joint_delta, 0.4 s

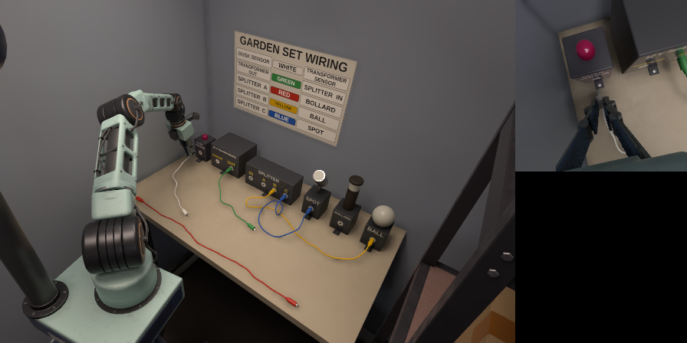R joints -40 65 -30 55 22 53 29, 693 279 62, 25 -5 -97, -20 -98 0, 12. Torso joints 345. Base. Camera -257 -420 857, 74 29 -60, 40 -91 6

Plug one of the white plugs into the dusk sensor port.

R508513501479501504503488 B500500500
